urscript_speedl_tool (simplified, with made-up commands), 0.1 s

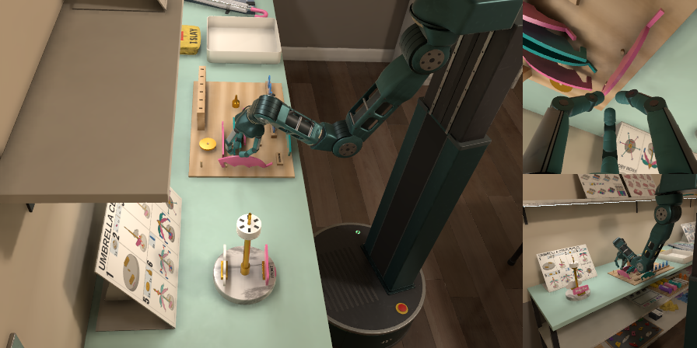R 5 1090 1139, -31 95 -2, 6 0 -100, 21, tips 0 -18 152, 16 9 152, -16 9 152. Base. Camera 1183, 5 72 69, 100 -7 0

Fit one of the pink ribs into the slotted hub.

speedl(in_tool([0.000, -0.007, 0.096, 0.00, 0.00, 0.00]), a=5)
rq_move(219)
set_thumb([0.000, 0.000, 0.000])
set_index([0.000, 0.000, 0.000])
set_middle([0.000, 0.000, 0.000])
set_base([0.000, 0.000, 0.00])
